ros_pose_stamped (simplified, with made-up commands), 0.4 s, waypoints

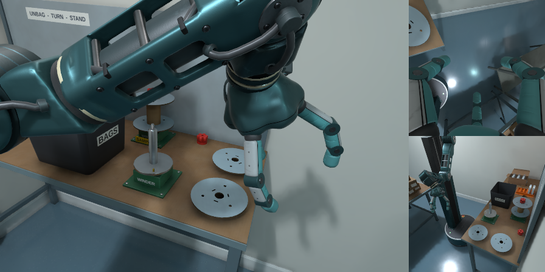R 276 -521 320, 17 -46 -87, -79 -60 16, 106, tips 0 -65 153, 51 30 153, -51 30 153. Base. Camera -31 -471 514, 86 21 -46, 27 -96 8
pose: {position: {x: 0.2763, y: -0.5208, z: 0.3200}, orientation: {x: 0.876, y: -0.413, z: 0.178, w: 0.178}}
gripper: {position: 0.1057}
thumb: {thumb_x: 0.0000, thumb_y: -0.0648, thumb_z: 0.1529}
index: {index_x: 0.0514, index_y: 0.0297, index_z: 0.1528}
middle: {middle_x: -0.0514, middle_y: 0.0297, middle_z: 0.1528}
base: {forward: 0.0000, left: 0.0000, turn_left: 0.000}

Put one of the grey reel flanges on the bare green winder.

pose: {position: {x: 0.3028, y: -0.5065, z: 0.2895}, orientation: {x: 0.915, y: -0.273, z: 0.202, w: 0.220}}
gripper: {position: 0.0753}
thumb: {thumb_x: 0.0000, thumb_y: -0.0514, thumb_z: 0.1529}
index: {index_x: 0.0356, index_y: 0.0203, index_z: 0.1528}
middle: {middle_x: -0.0356, middle_y: 0.0203, middle_z: 0.1528}
